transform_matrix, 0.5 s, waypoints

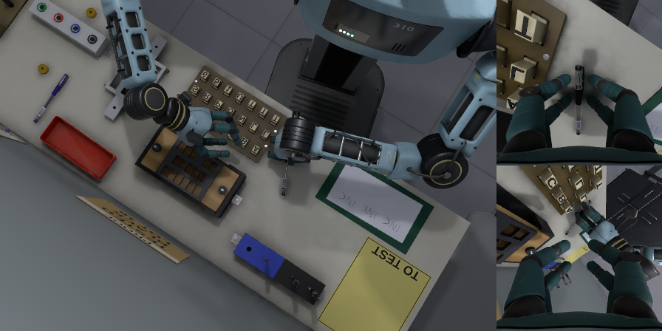R 379 -213 164, 0 75 -67, -71 47 53, 24, tips 18 -20 131, 19 20 131, -19 20 131, -19 -20 131. L 333 -74 15, 0 0 -100, -20 98 0, 23, tips 19 20 131, 19 -19 131, -19 -20 131, -19 19 131. Base. Camera 525 -109 1186, -11 -4 -99, -32 95 -1
right matrix: -0.705 -0.709 0.001 0.379 -0.471 0.470 0.746 -0.213 -0.529 0.526 -0.666 0.164; gripper: 0.024; thumb: 0.018 -0.020 0.131; index: 0.019 0.020 0.131; middle: -0.019 0.020 0.131; ring: -0.019 -0.020 0.131
left matrix: -0.979 -0.204 -0.002 0.333 -0.204 0.979 -0.002 -0.074 0.002 -0.001 -1.000 0.015; gripper: 0.023; thumb: 0.019 0.020 0.131; index: 0.019 -0.019 0.131; middle: -0.019 -0.020 0.131; ring: -0.019 0.019 0.131
base: 0.000 0.000 0.000

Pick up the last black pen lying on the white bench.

right matrix: -0.706 -0.709 0.001 0.379 -0.471 0.470 0.746 -0.213 -0.529 0.526 -0.666 0.164; thumb: 0.018 -0.019 0.131; middle: -0.019 0.019 0.131
left matrix: -0.979 -0.204 -0.003 0.333 -0.204 0.979 -0.003 -0.074 0.004 -0.002 -1.000 0.014; gripper: 0.006; thumb: 0.019 0.011 0.131; index: 0.019 -0.011 0.131; middle: -0.019 -0.013 0.131; ring: -0.019 0.012 0.131
